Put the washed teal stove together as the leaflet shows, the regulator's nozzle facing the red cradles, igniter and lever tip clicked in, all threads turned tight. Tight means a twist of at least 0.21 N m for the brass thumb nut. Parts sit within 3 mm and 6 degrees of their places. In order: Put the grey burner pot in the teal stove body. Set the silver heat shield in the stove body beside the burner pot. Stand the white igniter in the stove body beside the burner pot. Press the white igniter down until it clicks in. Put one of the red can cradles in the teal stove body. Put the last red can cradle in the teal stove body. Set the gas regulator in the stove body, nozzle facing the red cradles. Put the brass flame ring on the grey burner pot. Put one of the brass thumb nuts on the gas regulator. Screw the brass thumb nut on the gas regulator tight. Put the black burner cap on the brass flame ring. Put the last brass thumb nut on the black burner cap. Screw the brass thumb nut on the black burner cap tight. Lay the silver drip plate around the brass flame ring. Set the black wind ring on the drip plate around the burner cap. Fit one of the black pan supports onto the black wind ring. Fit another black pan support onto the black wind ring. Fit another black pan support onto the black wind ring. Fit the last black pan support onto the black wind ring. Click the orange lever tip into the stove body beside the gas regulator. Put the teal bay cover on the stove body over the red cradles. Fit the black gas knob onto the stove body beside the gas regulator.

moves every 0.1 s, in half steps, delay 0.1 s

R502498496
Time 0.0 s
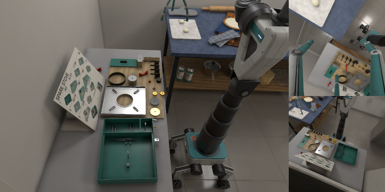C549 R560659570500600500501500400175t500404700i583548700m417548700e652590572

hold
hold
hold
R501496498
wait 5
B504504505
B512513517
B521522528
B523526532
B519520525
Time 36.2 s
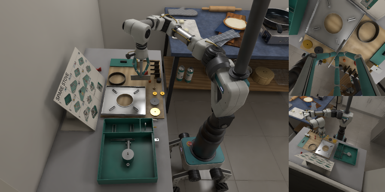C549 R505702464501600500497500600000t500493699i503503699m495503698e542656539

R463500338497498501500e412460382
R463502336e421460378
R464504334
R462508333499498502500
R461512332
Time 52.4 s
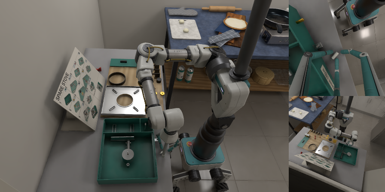C549 R540739364500600500566500425030t500478700i518511700m481511699e513650447

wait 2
R503482499498492504500
R503466499497482507500t500503500i498498500m503499500
R504458500491458518500t500502499i497498499m503499499
R505466503488434530500t500507498i492495497m508496497
R509476504489412541500t500500501i499500500m500500501e510448511
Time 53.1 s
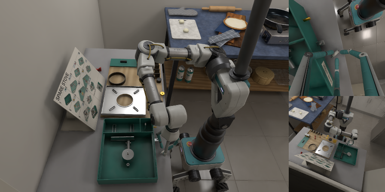C549 R540735364495600497575502434024t500481699i516509699m484509699e513647448

R509482504492402549500t500502500i497498500m503498500e514440507
R509486504498398555500t500500501i501501502m499501502
R510490503503398559500t500503499i498498499m503498499
R509494504510400562500t500507498i493496497m508495497
R509498504515406565500t500500501i501501500m499500500
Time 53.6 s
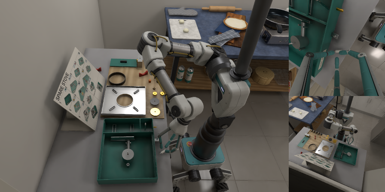C549 R539731364468593480595532494016t500485699i512507698m488507699e516635449

R507504503517418561500t500497501i504502502e535446450
R506510501516432554500e533454449
R504510500511456536500t500499500
hold
hold
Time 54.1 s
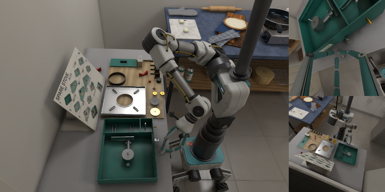C549 R539732364449579467568561541019t500484699i514508699m486508699e522625440

hold
hold
R503516499
R503532499502502501500
R503542499
R503540499
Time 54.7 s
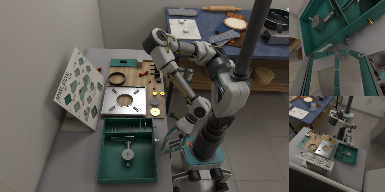C549 R539734364448579467567562542019t500484699i514508699m486508699e523626437

R503526499
R503514499
hold
Rt500503500i498500500m502500500
Rt500505500i496499501m503499501
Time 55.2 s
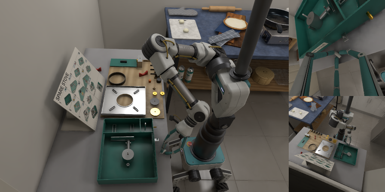C549 R539739364448579468567562542018t500484699i514506699m486507699e522630434

Rt500505500m503500501
Rt500505500i496499501m504499501
Rt500505500i499502500m500502500
Rt500503499i494499498m505499498
Rt500506497i489496496m510496496
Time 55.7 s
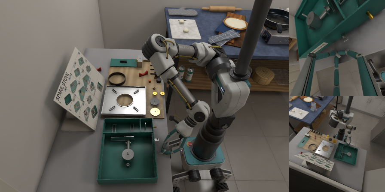C549 R539739364448579468567562542010t500490700i511504700m489505700e522630434

hold
Rm509496497
hold
R501500498
R501496498
R501490498e502490505
R501478498e504482511
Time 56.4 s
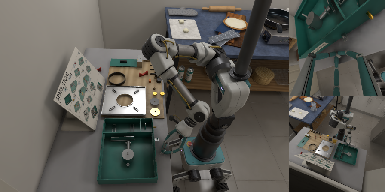C549 R539739364448579468567561542007t500492698i510504699m490504699e522630434

R501468498t500502500m510497497e506474516
R503462499i490497496
R503462499m510498497
R503472499
hold
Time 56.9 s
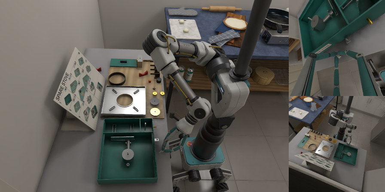C549 R538733364448579468567561542006t500493698i510503699m490504699e523626437

hold
hold
R495470496505492504500i490498496m511498496
R488442492513478511500
R474422485530454521500i489498497m510499497
R459420478544430532500e536420541
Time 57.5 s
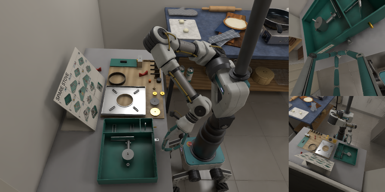C549 R538729364447579468564562546006t500493698i510504699m490504699e524622440

R449432473556414540500
R443446471563406544500i489498496
R441458470566402547500t500500499
R440468469568400548500e529460509
R441474470568400548500i489499497e528466502
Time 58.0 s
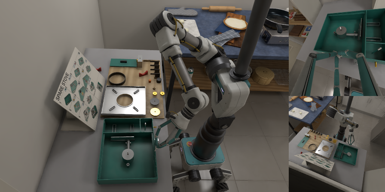C549 R528716359446577467511546588006t500493698i510504699m490505699e531608446

R443480471568402548500t500500501e529468496
R441486470569402551500
R440490469569402551500t500503499i491496497m508496497
R441492470569404551500
R441494470569406551500e518488482
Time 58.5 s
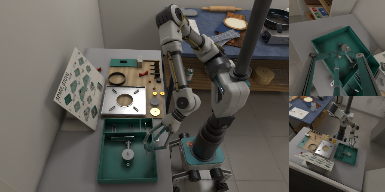C549 R515712353443575465442494581006t500493698i510504699m490504699e536602445

R443498471571406552500i491498497m509498497e518490476
R441502470572404553500e518492471
R441508470572406553500e516498468
R442514472571408552500e492518479
R450520474562420546500e483528481
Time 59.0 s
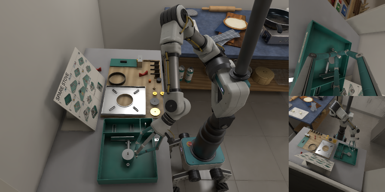C549 R503712347442572463420443515005t500494698i509503699m490504699e540599440

R459524478551436538500m510498497e471538486
R473520487533458525500e477528491
R488510492518478513500t500501500e485520495
Ri490499497
hold
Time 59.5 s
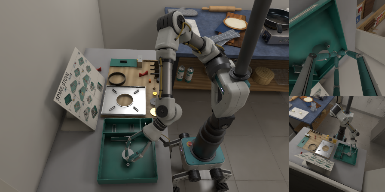C549 R495716343441570461440429464005t500494698i510503699m490504699e537604437

hold
R503498499
R501506498505500494500
R495520496514500480500
R491530491522500468500
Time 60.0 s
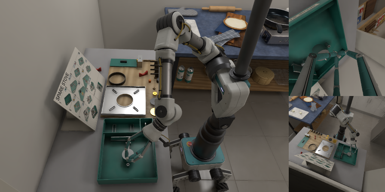C549 R495717343441572462439430461005t500494698i509504699m490504699e537605437

R489534490522500464500i490498496
R494528490519500469500
R499518493512498479500m511498496
R500512496508498488500
R502508496
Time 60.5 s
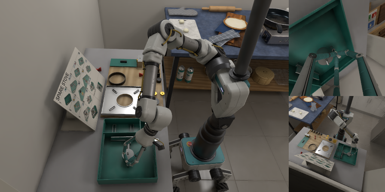C549 R494723342457586473427449454005t500494698i509504699m490504699e528614439

R501506498m510499497
R497504496
R495502496
R494502495
R497502496497502505500i489498497
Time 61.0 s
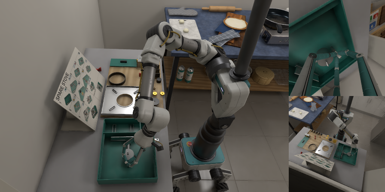C549 R493725342459587474427451453005t500494698i510504699m490505699e527617439

R506504501490502517500
R514506507483500527500i489499497e525470485
R522508510479500534500i489498496m511497496e522474486
R520506510481500531500m510498496e510492489
Ri490498496e504498491
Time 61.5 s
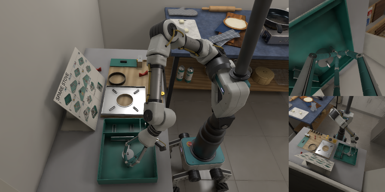C549 R494726343447578467434437458005t500494698i509505699m490505699e530613437

hold
R505498498498500504500t500499500
Ri489498497
hold
Ri490498497
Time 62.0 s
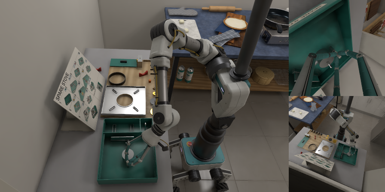C549 R495726343442573463439432461006t500493698i509504699m490505699e531612435

Rt500501500
R503504499t500502499i491496496m508496497
R503510499i493497497m506497498
R503512499t500501500i498499499m502499499
Rt500499500i501501500m500501500
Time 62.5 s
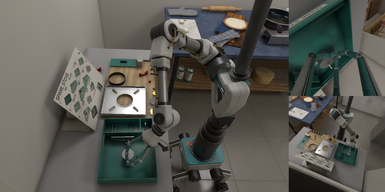C549 R495727343442573463439432461005t500494697i510503699m490504699e531613435

Rt500498500i501502500m499502500
Rt500497500i502502500m499502500
Rt500497500i502502500m498502500
Rt500494501i505503500m496503500
Rt500493501i504503500
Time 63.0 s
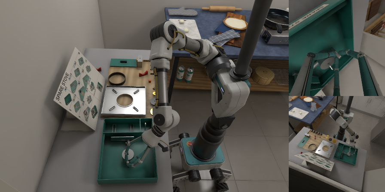C549 R495727343442573463439432461013t500490698i513506699m487506699e531614435

Rt500494501
Rt500496501
Rm500501501
hold
Ri500501500
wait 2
R511482505502500496500
R515468510507500490500t500499500m499501499
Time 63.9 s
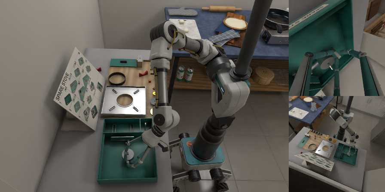C549 R495727343442573464438432461024t500482699i516509699m484509700e531613435

R510456507517500475500
R496454498527500458500t500499500m499500500
R480456486536500444500
R472462480542500431500i501500500
R471470477544498428500
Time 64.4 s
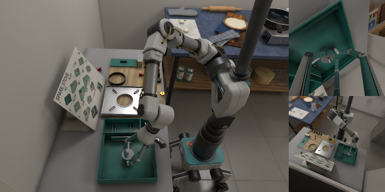C549 R495720344464591480423459452025t500481699i516509699m483509700e525619440

R475482477540498430500
R482494478532496442500
R492498485520498463500
hold
hold
